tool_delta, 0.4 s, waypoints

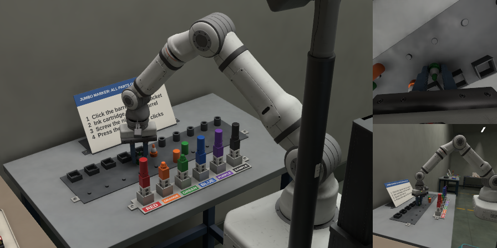R -157 1018 1566, 0 100 0, -99 0 -17, 26. Base. Camera 1036, 0 49 87, 100 1 0

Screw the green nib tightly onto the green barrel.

R501499487500500500492
